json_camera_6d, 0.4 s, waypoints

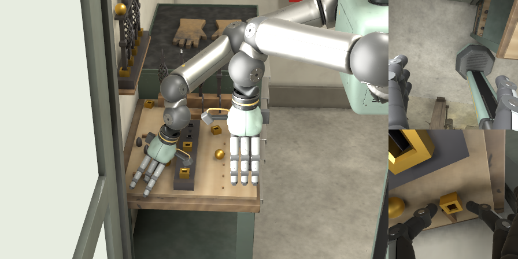R -125 133 1939, -33 73 60, -38 47 -79, 43, tips 0 -34 145, 23 90 138, 0 27 146, -23 90 139. L 113 70 1495, 1 85 52, 3 -52 85, 126, tips 0 76 145, 23 -74 147, 0 -74 147, -23 -74 147. Base. Camera 2025, -1 -85 -52
{"right": {"position": [-0.125, 0.133, 1.939], "rotation": [0.863, 0.490, -0.122, -0.381, 0.473, -0.794], "gripper": 0.043, "thumb": [0.000, -0.034, 0.145], "index": [0.023, 0.090, 0.138], "middle": [0.000, 0.027, 0.146], "ring": [-0.023, 0.090, 0.139]}, "left": {"position": [0.113, 0.070, 1.495], "rotation": [-1.000, -0.006, 0.030, 0.029, -0.523, 0.852], "gripper": 0.126, "thumb": [0.000, 0.076, 0.145], "index": [0.023, -0.074, 0.147], "middle": [0.000, -0.074, 0.147], "ring": [-0.023, -0.074, 0.147]}, "base": [0.000, 0.000, 0.000]}

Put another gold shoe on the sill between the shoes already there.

{"right": {"position": [-0.124, 0.134, 1.939], "rotation": [0.878, 0.469, -0.090, -0.340, 0.482, -0.807], "gripper": 0.041, "thumb": [0.000, -0.030, 0.144], "index": [0.023, 0.102, 0.129], "middle": [0.000, 0.028, 0.146], "ring": [-0.023, 0.101, 0.130]}, "left": {"position": [0.113, 0.070, 1.494], "rotation": [-1.000, -0.006, 0.030, 0.029, -0.524, 0.851], "gripper": 0.126, "thumb": [0.000, 0.076, 0.145], "index": [0.023, -0.074, 0.147], "middle": [0.000, -0.074, 0.147], "ring": [-0.023, -0.074, 0.147]}, "base": [0.000, 0.000, 0.000]}
